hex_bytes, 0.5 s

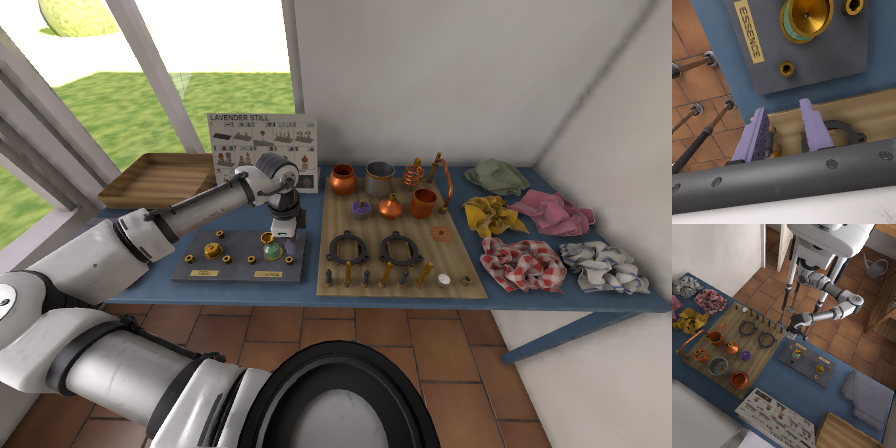R -116 479 371, -1 100 1, 2 -1 100, 36. Base. Camera 612, 0 74 68, 100 0 0

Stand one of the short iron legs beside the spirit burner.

3E75D486D800800800AC7800800800
